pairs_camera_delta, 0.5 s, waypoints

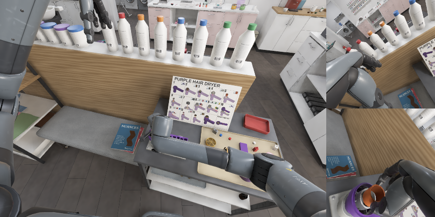R -40 107 717, 10 59 80, -40 -72 57, 21, tips 17 20 123, 26 71 125, 6 45 63, -14 43 56. L -198 -239 418, 0 66 75, -10 74 -66, 96, tips 17 13 122, 29 -106 123, 6 -107 125, -18 -107 121. Base. Camera 1625, 0 -66 -75

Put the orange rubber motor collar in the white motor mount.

R: position x=-2 y=+6 z=+6 rotation rx=+0.2 ry=-0.6 rz=+0.5 grip=-15 thumb thumb_x=+2 thumb_y=+8 thumb_z=-1 index index_x=-1 index_y=-8 index_z=-1 middle middle_x=+0 middle_y=+0 middle_z=+0 ring ring_x=+0 ring_y=+0 ring_z=+0 | L: position x=+0 y=+0 z=+0
